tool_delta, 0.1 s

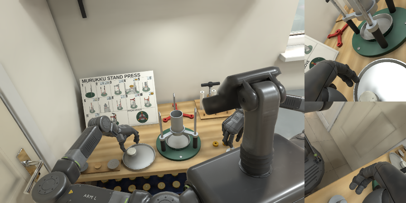R 280 709 643, 0 100 0, -85 0 -52, 32, tips 15 23 124, 23 70 125, 6 70 125, -10 40 66, -22 39 60. L -188 727 689, 0 100 0, -69 0 -72, 58, tips 15 -11 125, 24 -83 126, 7 -84 125, -10 -41 66, -21 -39 60. Base. Camera 794, -6 58 82, 99 11 0

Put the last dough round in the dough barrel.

R500500500500500500501t500500500i500500500m500500500r500500500l500500500 L501499515500500499501t500500500i500500500m500500500r500500500l500500499 B500500500
